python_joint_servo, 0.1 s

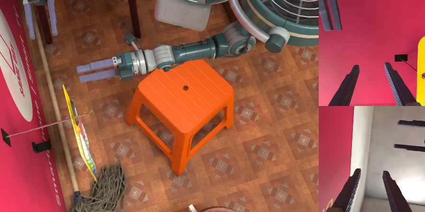R joints -19 37 36 108 119 -58 -69, 358 -285 1087, 76 64 -4, -64 76 -2, 46. L joints 10 -4 -47 85 13 -3 84, 382 -169 992, 67 -75 2, -1 -4 -100, 53. Torso joints 607. Camera 739 230 2045, -33 -15 -93, -46 89 2
right.servo_j([-0.338, 0.649, 0.627, 1.886, 2.084, -1.017, -1.212])
right.gripper.move(0.046)
left.servo_j([0.174, -0.065, -0.828, 1.483, 0.221, -0.058, 1.464])
left.gripper.move(0.053)
torso.move(0.607)

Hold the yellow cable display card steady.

right.servo_j([-0.339, 0.654, 0.631, 1.892, 2.083, -1.015, -1.202])
left.servo_j([0.172, -0.066, -0.825, 1.496, 0.215, -0.070, 1.466])
torso.move(0.585)
